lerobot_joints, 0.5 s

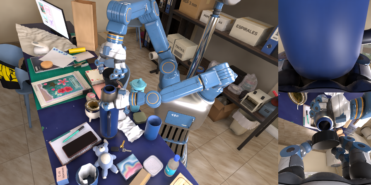R joints 78 9 74 80 -29 74 -79, 454 -403 410, 36 -4 -93, 30 95 8, 45, tips 0 -35 115, 15 38 117, -16 28 116. L joints -30 67 23 71 83 22 141, 457 -420 265, 8 -98 -21, 100 8 0, 49, tips 0 36 115, 15 -43 117, -16 -27 117. Torso joints 92. Camera 973 -213 800, -75 -9 -66, -22 97 13
{"right_j1.pos": 78.1, "right_j2.pos": 9.5, "right_j3.pos": 74.5, "right_j4.pos": 79.8, "right_j5.pos": -28.7, "right_j6.pos": 74.3, "right_j7.pos": -79.1, "right_grip.pos": 39, "right_thumb_x.pos": 0.0, "right_thumb_y.pos": -35.0, "right_thumb_z.pos": 114.9, "right_index_x.pos": 15.1, "right_index_y.pos": 38.1, "right_index_z.pos": 117.5, "right_middle_x.pos": -16.1, "right_middle_y.pos": 27.5, "right_middle_z.pos": 116.2, "left_j1.pos": -29.7, "left_j2.pos": 67.3, "left_j3.pos": 22.9, "left_j4.pos": 71.5, "left_j5.pos": 82.7, "left_j6.pos": 22.3, "left_j7.pos": 140.9, "left_grip.pos": 43, "left_thumb_x.pos": 0.0, "left_thumb_y.pos": 36.2, "left_thumb_z.pos": 115.0, "left_index_x.pos": 14.9, "left_index_y.pos": -43.5, "left_index_z.pos": 117.1, "left_middle_x.pos": -15.7, "left_middle_y.pos": -27.2, "left_middle_z.pos": 116.6, "t1.pos": 91.9}

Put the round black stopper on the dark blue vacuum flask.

{"right_j1.pos": 88.9, "right_j2.pos": 3.9, "right_j3.pos": 77.5, "right_j4.pos": 85.1, "right_j5.pos": -19.3, "right_j6.pos": 65.6, "right_j7.pos": -85.3, "right_grip.pos": 26, "right_thumb_x.pos": 0.0, "right_thumb_y.pos": -18.5, "right_thumb_z.pos": 108.7, "right_index_x.pos": 10.7, "right_index_y.pos": 18.7, "right_index_z.pos": 111.5, "right_middle_x.pos": -11.5, "right_middle_y.pos": 17.4, "right_middle_z.pos": 111.2, "left_j1.pos": -29.8, "left_j2.pos": 67.2, "left_j3.pos": 22.7, "left_j4.pos": 71.5, "left_j5.pos": 82.4, "left_j6.pos": 22.3, "left_j7.pos": 141.2, "left_grip.pos": 30, "left_thumb_x.pos": 0.0, "left_thumb_y.pos": 17.6, "left_thumb_z.pos": 108.2, "left_index_x.pos": 14.8, "left_index_y.pos": -27.2, "left_index_z.pos": 114.3, "left_middle_x.pos": -14.0, "left_middle_y.pos": -14.2, "left_middle_z.pos": 111.6, "t1.pos": 91.9}
